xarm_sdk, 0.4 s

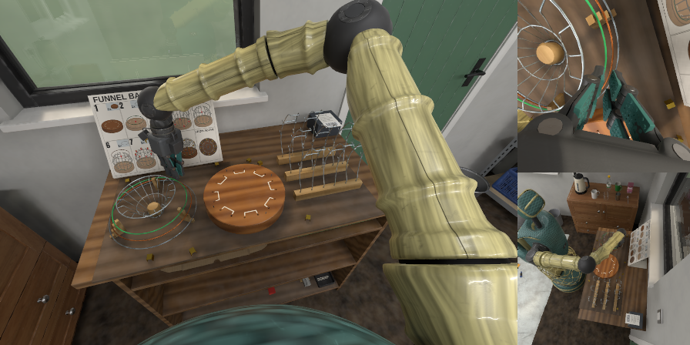R 693 178 953, -5 5 -100, 76 -64 -7, 10. Base. Head -9 44. Camera 132 -13 1458, 71 -11 -70, -16 -99 0
arm.set_servo_cartesian([692.9, 178.4, 953.1, -175.9, -0.3, 50.0])
arm.set_gripper_position(80)
base.move(0.0, 0.0, 0.0)
head.move(-9.1, 44.3)

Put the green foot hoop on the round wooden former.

arm.set_servo_cartesian([692.3, 178.7, 951.0, -176.1, -0.6, 50.1])
base.move(-0.1, 0.0, 0.0)
